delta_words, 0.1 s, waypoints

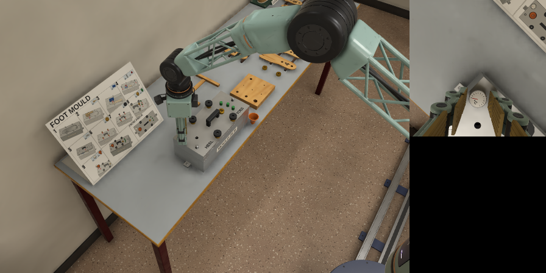R -80 1048 835, 0 100 0, 1 0 100, 40. Base. Camera 1187, 0 79 62, 100 -1 0

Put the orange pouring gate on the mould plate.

R right 10 up 29 away 6 tipaway 0 open 19 B500500500
